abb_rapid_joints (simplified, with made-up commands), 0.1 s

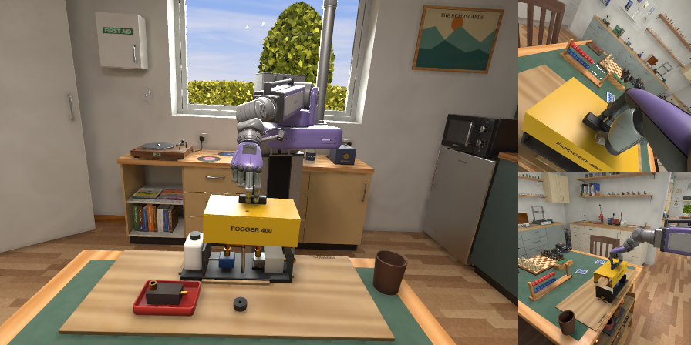R joints 38 84 17 19 -47 -31, 561 -329 509, 6 -3 -100, 96 -28 6, 11, tips 15 35 122, 24 61 123, 6 61 123, -8 28 65, -17 31 57. Torso joints 706. Base. Camera 1175 -511 758, -92 29 -28, 29 96 5
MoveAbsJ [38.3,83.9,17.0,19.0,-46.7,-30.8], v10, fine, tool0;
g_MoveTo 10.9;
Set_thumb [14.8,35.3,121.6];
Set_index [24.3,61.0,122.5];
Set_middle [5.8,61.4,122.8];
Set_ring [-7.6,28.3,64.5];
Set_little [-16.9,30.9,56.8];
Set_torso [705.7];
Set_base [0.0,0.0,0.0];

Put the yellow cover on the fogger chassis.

MoveAbsJ [38.8,83.5,15.4,19.1,-46.6,-31.5], v80, fine, tool0;
g_MoveTo 0.0;
Set_thumb [17.2,53.8,113.7];
Set_index [22.4,51.7,120.2];
Set_middle [5.3,50.6,118.0];
Set_ring [-7.8,28.4,64.0];
Set_little [-16.4,30.4,58.2];
Set_base [-0.1,0.0,0.0];
